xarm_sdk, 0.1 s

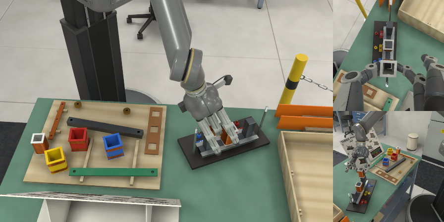R 706 -131 974, 16 33 -93, 91 -42 1, 33, tips 0 -30 175, 30 95 177, 0 27 177, -30 94 176. Base. Camera 1080 -723 1795, -46 48 -75, 72 70 1
arm.set_servo_cartesian([706.1, -130.8, 973.7, 179.5, -21.3, 65.7])
arm.set_gripper_position(183)
arm.move_thumb(0.0, -29.6, 175.2)
arm.move_index(30.3, 94.7, 176.5)
arm.move_middle(0.0, 26.6, 177.4)
arm.move_ring(-30.3, 94.0, 176.0)
base.move(0.0, 0.0, 0.0)

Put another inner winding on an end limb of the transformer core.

arm.set_servo_cartesian([705.0, -131.6, 968.6, 179.4, -21.3, 65.6])
arm.set_gripper_position(100)
arm.move_thumb(0.0, -0.3, 163.4)
arm.move_index(30.3, 94.3, 176.7)
arm.move_middle(0.0, -16.5, 155.5)
arm.move_ring(-30.3, 94.0, 175.9)
